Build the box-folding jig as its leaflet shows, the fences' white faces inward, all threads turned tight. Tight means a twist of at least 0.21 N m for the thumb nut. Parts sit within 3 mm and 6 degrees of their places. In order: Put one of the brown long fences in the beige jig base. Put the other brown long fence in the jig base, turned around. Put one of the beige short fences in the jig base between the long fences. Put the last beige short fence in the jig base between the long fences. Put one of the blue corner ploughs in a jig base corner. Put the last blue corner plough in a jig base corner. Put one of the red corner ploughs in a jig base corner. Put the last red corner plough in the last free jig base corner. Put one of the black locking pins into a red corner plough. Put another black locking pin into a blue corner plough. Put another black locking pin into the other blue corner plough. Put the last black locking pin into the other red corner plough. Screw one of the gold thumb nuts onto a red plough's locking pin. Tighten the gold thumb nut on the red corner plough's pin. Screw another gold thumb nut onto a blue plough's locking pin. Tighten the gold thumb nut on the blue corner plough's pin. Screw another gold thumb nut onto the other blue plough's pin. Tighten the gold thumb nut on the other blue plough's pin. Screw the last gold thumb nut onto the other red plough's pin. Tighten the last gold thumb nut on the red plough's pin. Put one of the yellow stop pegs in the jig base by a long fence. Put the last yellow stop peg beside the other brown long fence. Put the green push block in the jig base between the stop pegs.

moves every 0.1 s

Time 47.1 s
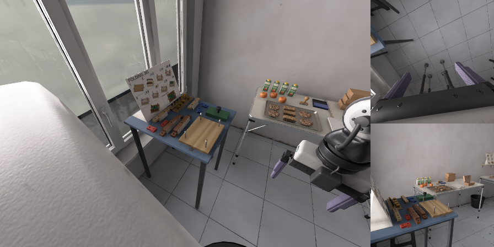C541 R571591288500600499575500434110e584546200 E541541

R500500500500500500460
R500500506500499500460
R501500516500498500460
R502500529500497500500
R502500541500496500500
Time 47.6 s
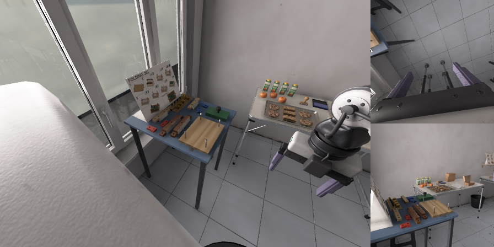C541 R572591297500600499577500436092e587545207 E541541

R499500548501495500460
R495499552501494500467e518507556
R492499551501494500500e515510557
R490500547501495500500
R491500537501496499500
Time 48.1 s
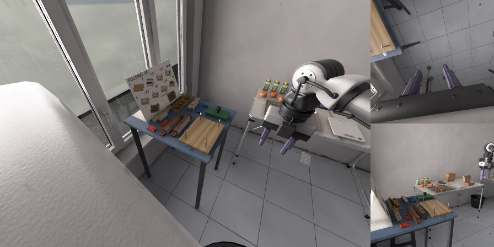C541 R569591323499600499583500445052e594546236 E541541

R492500527
R495500516501499500500
hold
hold
hold
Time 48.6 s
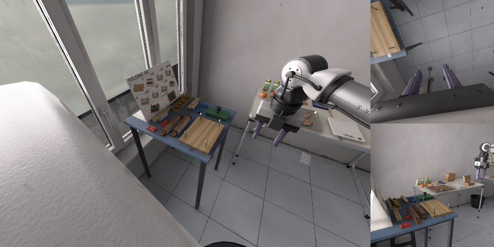C541 R567591329500600500584500446052e594545244 E541541

hold
B501500500
B506498502
B515494506
B526490510
B536487513
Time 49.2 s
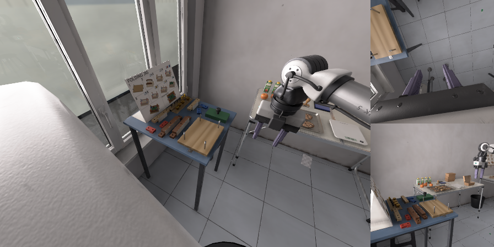C541 R567591329500600500584500446052e594545244 E541541

B545484516
B552481519
B557479521
B560478522
B562478523
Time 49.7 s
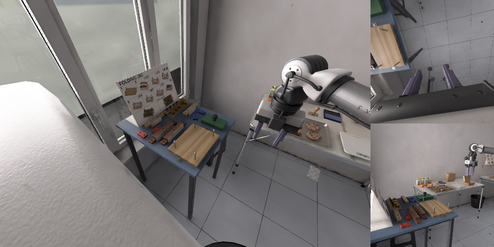C541 R567591329500600500584500446052e594545244 E541541

B562478523
B560479522
B556480521
B551482519
B544484517
